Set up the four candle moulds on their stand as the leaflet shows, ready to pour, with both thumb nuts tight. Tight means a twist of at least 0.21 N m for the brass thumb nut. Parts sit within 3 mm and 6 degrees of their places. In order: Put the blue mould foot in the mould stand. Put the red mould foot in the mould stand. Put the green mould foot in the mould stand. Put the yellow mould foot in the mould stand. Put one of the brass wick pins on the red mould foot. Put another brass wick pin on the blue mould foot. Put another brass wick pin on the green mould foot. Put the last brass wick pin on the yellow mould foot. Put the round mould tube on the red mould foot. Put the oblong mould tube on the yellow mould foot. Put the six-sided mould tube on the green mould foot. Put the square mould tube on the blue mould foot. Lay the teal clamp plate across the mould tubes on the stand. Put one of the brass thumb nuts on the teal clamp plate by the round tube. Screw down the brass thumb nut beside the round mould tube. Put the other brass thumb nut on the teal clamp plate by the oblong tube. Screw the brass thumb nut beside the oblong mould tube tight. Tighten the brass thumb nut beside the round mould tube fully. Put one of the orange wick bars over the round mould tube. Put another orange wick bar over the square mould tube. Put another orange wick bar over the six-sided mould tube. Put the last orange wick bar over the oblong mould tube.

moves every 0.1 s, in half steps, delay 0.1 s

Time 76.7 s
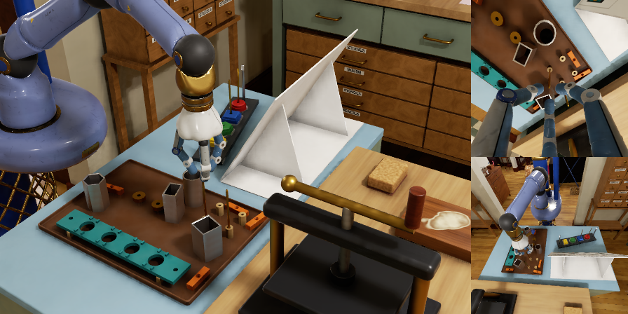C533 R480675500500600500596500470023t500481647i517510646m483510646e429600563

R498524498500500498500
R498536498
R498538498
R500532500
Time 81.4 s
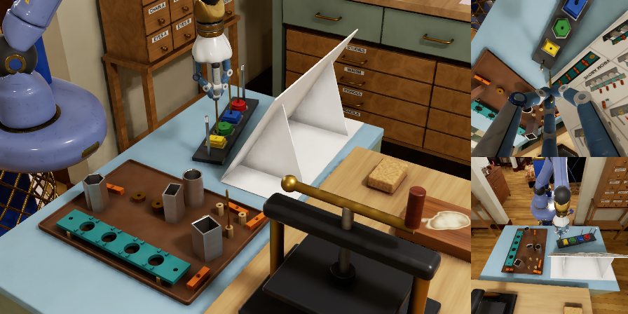C533 R486665568501600500595499469000t500494646i509505646m493504646e413581603

R509502604
R510504600
R507524573t500504498i492498496
R504542543e507516525
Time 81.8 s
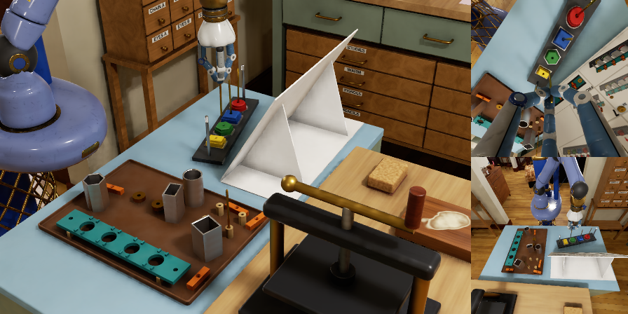C533 R488667590501600499595499469000t500494646i509505646m493504646e411582610

R502542518
R499532506
R498516500
hold
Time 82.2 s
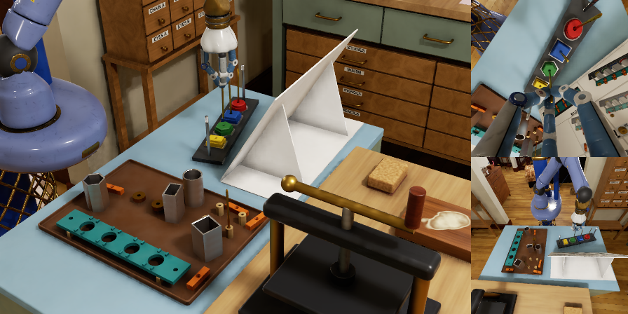C533 R488675593501600500595499469000t500494646i509505646m493504646e413585612

R500500498
hold
hold
hold
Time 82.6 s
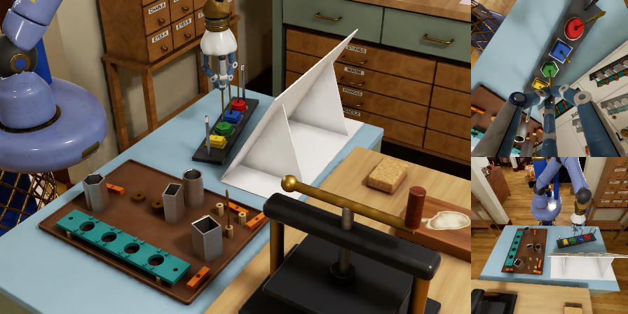C533 R488675593501600500595499469000t500494646i509505646m493504646e413585612

hold
R500500500
R498504498498500498500
R498508498
R498510498498500498500
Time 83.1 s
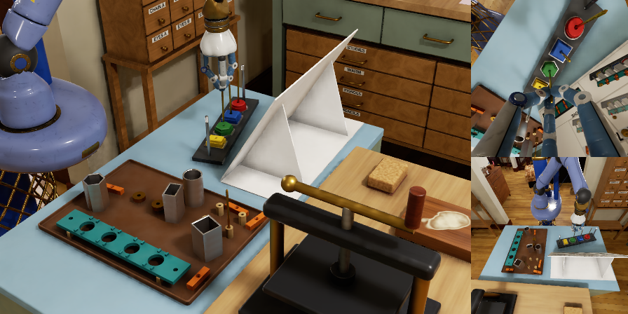C533 R488676593502600499595498469000t500494646i509505646m493504646e413585612

R498510500
R498510500
R500510500
R500510498
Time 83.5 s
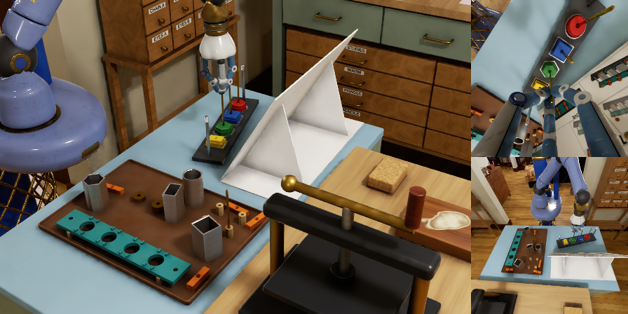C533 R488678593502600499595497469000t500494646i509505646m493504646e413585613

R500508500
R500508500
R500510500
R500510500
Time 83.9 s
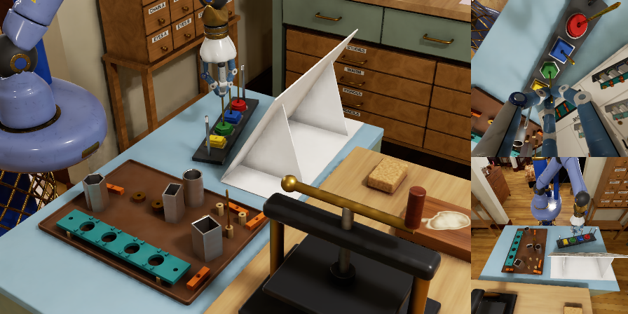C533 R488680593502600499595497469000t500494646i509505646m493504646e414586613

R498510500
R498510500
R500510500
R500508500
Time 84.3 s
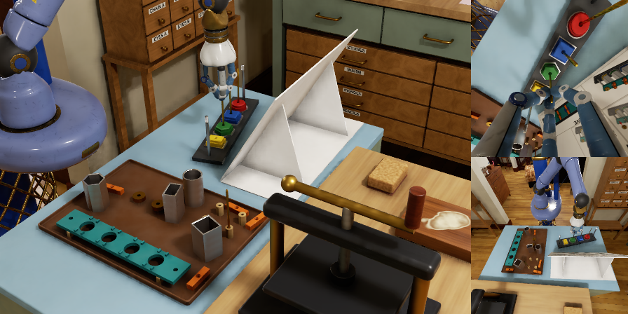C533 R488682593502600499595497469000t500494646i509505646m493504646e414586613

R500506500
hold
Rt501503499m508498496
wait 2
Rt500501499i496498498m504499498
Rt500500499i499500500m500499500
Rt500499500i501500500m499500500
Rt500498500i501501500m499501500
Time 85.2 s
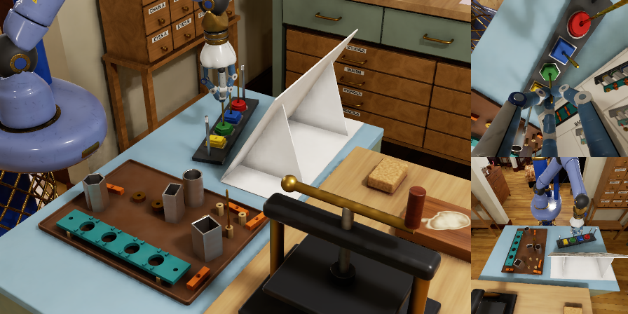C533 R488683593502600499595497469002t500493646i509505646m492504647e415586613

Rt500498500i502501500m498502500
Rt500497500i502502500m498502500
Rt500494500i504503500m496502500
Ri503502500
Rt500496500i501500500
